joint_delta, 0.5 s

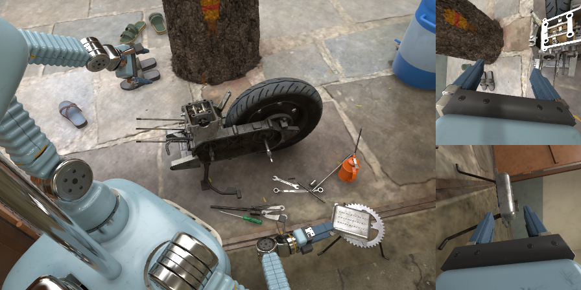R joints 88 108 43 101 -57 -81 27, 490 -422 151, 80 -60 0, 0 1 100, 60. L joints 9 -3 -3 130 130 -7 -32, 507 321 541, 71 0 -70, -61 -51 -61, 94. Torso joints 109. Camera -25 -406 1238, 45 38 -81, 57 -82 -6

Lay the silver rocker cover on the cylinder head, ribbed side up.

R477489521463521530519500 L500500500500501500499500
